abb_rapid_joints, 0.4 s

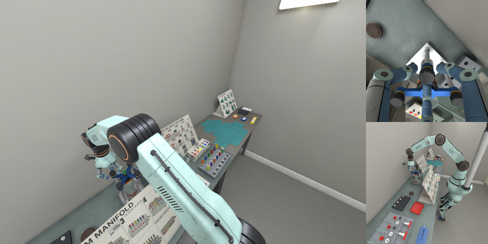R joints -8 42 73 -1 60 88, 601 91 211, 0 0 -100, 19 -98 0, 39, tips 0 -28 147, 24 14 146, -24 14 147. Torso joints 309. Base. Camera 29 143 804, 57 -63 -53, -74 -67 0
MoveAbsJ [-8.5,42.3,72.5,-0.7,59.9,87.8], vmax, fine, tool0;
g_MoveTo 39.5;
Set_thumb [0.0,-27.7,146.8];
Set_index [24.0,13.6,146.3];
Set_middle [-24.2,14.0,146.8];
Set_torso [309.3];
Set_base [0.0,0.0,0.0];

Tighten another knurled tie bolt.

MoveAbsJ [-8.5,42.4,72.4,-0.7,60.1,36.2], vmax, fine, tool0;
Set_thumb [0.0,-28.1,146.8];
Set_index [24.4,13.7,146.1];
Set_middle [-24.3,14.2,146.7];
Set_base [0.0,0.1,0.0];
